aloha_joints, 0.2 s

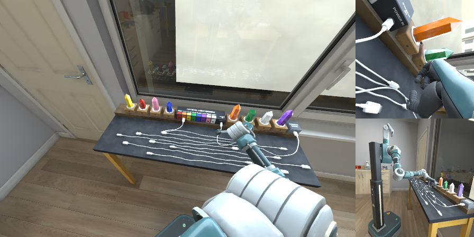R joints -30 33 33 108 -6 -78 34, 238 -608 66, -37 -35 -86, 58 -81 8, 8, tips 18 30 106, 18 64 107, 7 43 74, -10 40 66, -21 40 59. Torso joints 774. Base. Head -35 48. Camera 114 -51 694, 55 -38 -74, -57 -82 0
[-0.532, 0.581, 0.578, 1.892, -0.104, -1.361, 0.586, 0.08, 0.018, 0.030, 0.106, 0.018, 0.064, 0.107, 0.007, 0.043, 0.074, -0.010, 0.040, 0.066, -0.021, 0.040, 0.059, 0.774, 0.000, 0.000, 0.000, -0.608, 0.839]

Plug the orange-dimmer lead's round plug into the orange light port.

[-0.564, 0.613, 0.517, 1.839, -0.093, -1.282, 0.513, 0.08, 0.017, 0.030, 0.106, 0.017, 0.064, 0.107, 0.007, 0.043, 0.074, -0.010, 0.040, 0.065, -0.021, 0.039, 0.059, 0.774, 0.000, 0.000, 0.000, -0.608, 0.838]
